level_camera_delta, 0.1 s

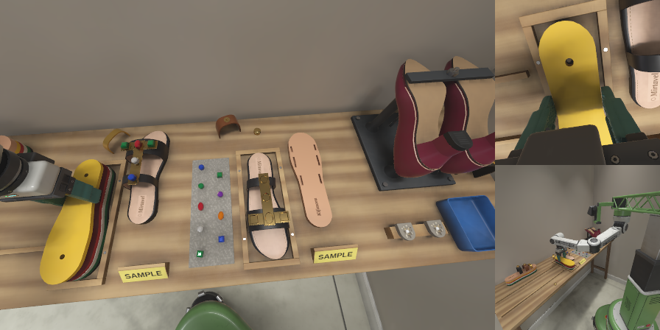R -359 380 96, 1 100 0, 100 -1 8, 60. Base. Head 40 66. Camera 441, 0 91 41, 100 0 0

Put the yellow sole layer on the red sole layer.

R500505500500499500491 B500500500
